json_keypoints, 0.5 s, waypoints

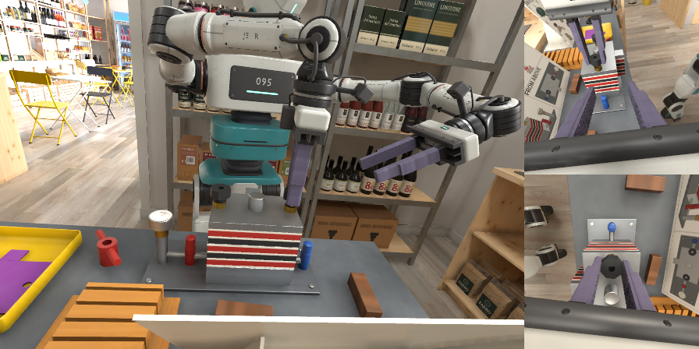R 551 -32 1045, 0 0 -100, 95 -32 0, 34. L 542 140 1095, -15 -85 -50, -98 18 0, 56. Base. Camera 955 -232 1265, -87 29 -39, 26 96 12
{"right": {"points": [551.3, -31.7, 1164.8, 525.5, -23.3, 1044.8, 576.9, -40.8, 1044.8]}, "left": {"points": [559.9, 242.1, 1154.6, 504.4, 146.5, 1094.5, 578.8, 133.0, 1094.9]}, "base": [0.0, 0.0, 0.000]}

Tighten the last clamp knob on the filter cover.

{"right": {"points": [550.4, -31.8, 1163.9, 517.2, -24.0, 1043.9, 583.6, -39.9, 1043.9]}, "left": {"points": [559.8, 242.0, 1154.8, 504.3, 146.3, 1094.7, 578.7, 132.9, 1095.0]}}
